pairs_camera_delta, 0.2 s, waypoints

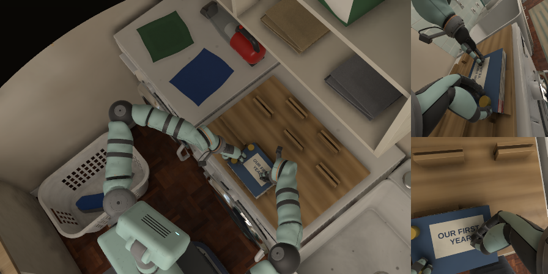R 211 144 1619, -64 0 77, 68 46 57, 0, tips 13 32 103, 18 40 105, 4 36 103. L 107 85 1655, 13 35 93, -98 -8 16, 25, tips 15 -21 104, 21 -58 105, 6 -59 105. Base. Camera 2485, -13 -36 -92

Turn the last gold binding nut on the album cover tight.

R: position x=+0 y=+1 z=+3 rotation rx=+0.3 ry=-0.5 rz=+0.2 thumb thumb_x=+0 thumb_y=+2 thumb_z=-1 index index_x=+0 index_y=-2 index_z=+0 middle middle_x=-1 middle_y=+5 middle_z=+2 | L: position x=+1 y=+0 z=+0 rotation rx=-3.5 ry=-8.8 rz=-23.1 grip=+3 thumb thumb_x=-1 thumb_y=+2 thumb_z=+0 index index_x=-1 index_y=-1 index_z=+0 middle middle_x=+0 middle_y=-1 middle_z=+0 | base forward=+0 left=+0 turn_left=+0.0
